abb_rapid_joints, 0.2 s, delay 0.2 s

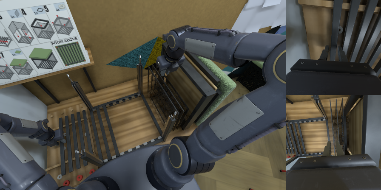R joints 13 3 9 108 -24 54 5, 427 -305 416, 26 -2 -97, 0 -100 2, 16. L joints 17 59 -15 94 -15 20 -10, 445 358 46, 0 0 -100, 0 -100 0, 30. Torso joints 578. Base. Camera 40 -27 881, 53 -22 -82, -38 -92 0
T_ROB_R: MoveAbsJ [13.3,3.0,9.2,108.0,-24.5,54.2,5.1], vmax, fine, tool0;
T_ROB_R: g_MoveTo 15.7;
T_ROB_L: MoveAbsJ [16.7,59.1,-15.4,94.2,-15.2,19.9,-9.8], vmax, fine, tool0;
T_ROB_L: g_MoveTo 30.3;
Set_torso [577.8];
Set_base [0.0,0.0,0.0];

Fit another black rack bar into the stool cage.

T_ROB_L: MoveAbsJ [17.0,60.4,-15.3,93.4,-15.2,19.2,-9.7], vmax, fine, tool0;
Set_base [-0.2,0.0,0.0];
